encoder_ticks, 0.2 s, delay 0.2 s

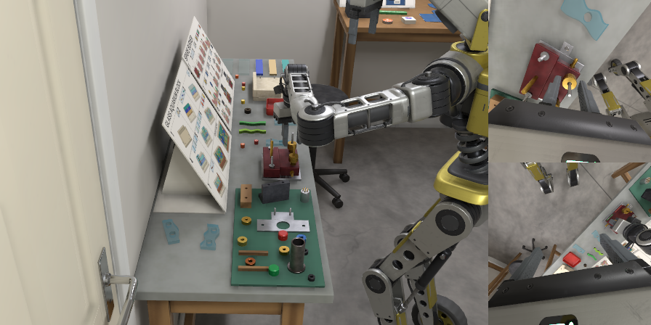R joints 132 7 -91 84 -49 98 -101, 339 36 363, 0 0 -100, 0 100 0, 110. L joints 75 58 -78 109 82 -92 -165, 418 253 76, 0 0 -100, -58 -81 0, 34. Torso joints 417. Camera -366 1484 889, 53 -67 -52, -78 -62 1
3551,2130,1008,3005,1495,3158,902,110,2901,2705,1158,3293,2984,1004,174,34,417

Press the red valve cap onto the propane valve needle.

3551,2130,1008,3005,1495,3158,902,110,2962,2724,1208,3308,3051,921,223,34,417
